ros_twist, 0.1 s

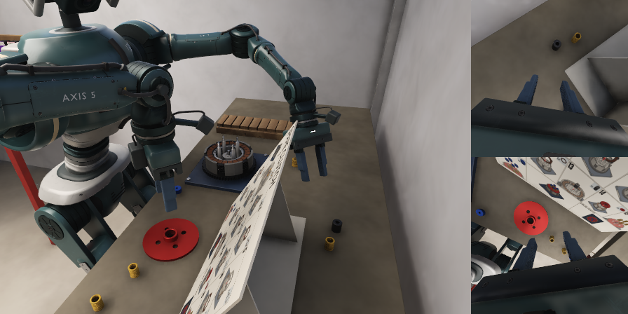R 342 -218 183, -1 -1 -100, 70 -72 0, 52. L 597 54 94, 29 -35 -89, -74 -68 2, 44. Base. Camera 607 -600 531, -27 81 -52, 95 30 -3

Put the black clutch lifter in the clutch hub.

right_twist: {linear: {x: 0.000, y: 0.000, z: 0.000}, angular: {x: 0.00, y: 0.00, z: 0.00}}
right_gripper: {position: 0.052}
left_twist: {linear: {x: 0.119, y: -0.137, z: -0.052}, angular: {x: -0.15, y: -0.17, z: -0.16}}
left_gripper: {position: 0.044}
cmd_vel: {linear: {x: 0.002, y: -0.003}, angular: {z: 0.00}}
